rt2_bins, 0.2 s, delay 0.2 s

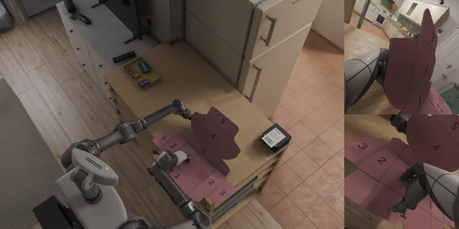R 518 55 843, -9 -1 -100, 99 7 -9, 85, tips 10 1 134, 25 102 135, 6 102 135, -11 102 131. L 766 84 884, -26 -92 -29, -96 28 0, 101, tips 10 5 133, 25 -112 135, 6 -113 135, -11 -113 131. Base. Camera 29 -564 2549, 33 44 -84, 78 -63 -2

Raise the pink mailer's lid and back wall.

0 128 128 129 128 131 127 51 128 128 128 128 128 128 128 128 128 128 128 128 122 133 126 128 127 134 2 128 128 128 128 128 128 128 128 128 128 128 128 128 128 128
